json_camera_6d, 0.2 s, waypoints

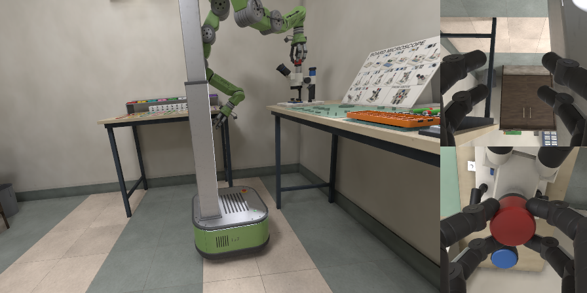R 486 -535 1271, 9 96 25, -20 -23 95, 22, tips 19 -19 145, 18 19 145, -18 15 145, -18 -16 145. L -33 -146 1387, -61 77 19, 3 26 -97, 50, tips 18 33 147, 18 -33 147, -18 -33 147, -18 33 147. Base. Camera 943, -8 -96 -26
{"right": {"position": [0.486, -0.535, 1.271], "rotation": [-0.976, 0.133, -0.173, -0.200, -0.229, 0.953], "gripper": 0.022, "thumb": [0.019, -0.019, 0.145], "index": [0.018, 0.019, 0.145], "middle": [-0.018, 0.015, 0.145], "ring": [-0.018, -0.016, 0.145]}, "left": {"position": [-0.033, -0.146, 1.387], "rotation": [0.792, 0.583, 0.180, 0.030, 0.257, -0.966], "gripper": 0.050, "thumb": [0.018, 0.033, 0.147], "index": [0.018, -0.033, 0.147], "middle": [-0.018, -0.033, 0.147], "ring": [-0.018, 0.033, 0.147]}, "base": [0.000, 0.000, 0.000]}

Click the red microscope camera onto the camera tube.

{"right": {"position": [0.486, -0.533, 1.271], "rotation": [-0.976, 0.131, -0.174, -0.200, -0.228, 0.953], "gripper": 0.007, "thumb": [0.018, 0.004, 0.134], "index": [0.020, -0.016, 0.125], "middle": [-0.015, -0.013, 0.131], "ring": [-0.015, 0.013, 0.129]}, "left": {"position": [-0.033, -0.146, 1.387], "rotation": [0.793, 0.582, 0.179, 0.030, 0.257, -0.966], "gripper": 0.050, "thumb": [0.018, 0.033, 0.147], "index": [0.018, -0.033, 0.147], "middle": [-0.018, -0.033, 0.147], "ring": [-0.018, 0.033, 0.147]}, "base": [0.000, 0.000, 0.000]}
